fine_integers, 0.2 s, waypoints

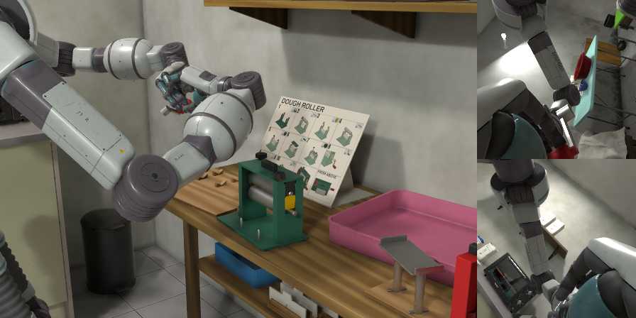R 521 34 1135, -23 80 -56, -51 39 77, 32, tips 21 22 153, 21 94 154, 9 54 93. L 553 106 1100, 24 -71 -66, 71 60 -38, 18, tips 22 -38 153, 30 -76 154, 6 -77 154. Camera 60 -1564 1433, 36 89 -28, 93 -38 -1
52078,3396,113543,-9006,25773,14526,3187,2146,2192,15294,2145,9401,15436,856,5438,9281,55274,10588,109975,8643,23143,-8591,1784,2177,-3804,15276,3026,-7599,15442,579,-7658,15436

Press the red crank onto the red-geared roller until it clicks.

50590,4967,111625,-9158,25685,14442,2615,2139,2578,15292,2236,9072,15435,840,5469,9237,55238,10612,109980,8641,23145,-8597,291,2381,-6020,14539,2961,-6103,14934,612,-6854,15127
